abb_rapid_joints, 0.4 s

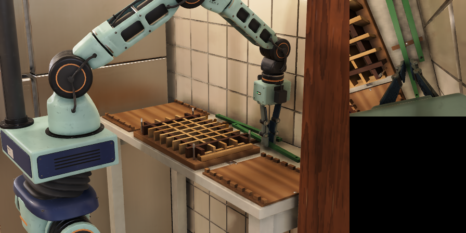R joints 21 51 17 79 -12 52 -89, 613 -82 24, 0 7 -100, 100 -5 0, 14. Torso joints 424. Base. Camera -465 -1295 590, 50 81 -29, 85 -53 -3
MoveAbsJ [20.7,51.2,17.4,79.2,-12.3,51.9,-88.8], vmax, fine, tool0;
g_MoveTo 14.2;
Set_torso [424.2];
Set_base [0.0,0.0,0.0];

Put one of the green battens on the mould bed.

MoveAbsJ [21.0,50.0,17.7,79.2,-12.0,53.2,-89.0], vmax, fine, tool0;
g_MoveTo 0.0;
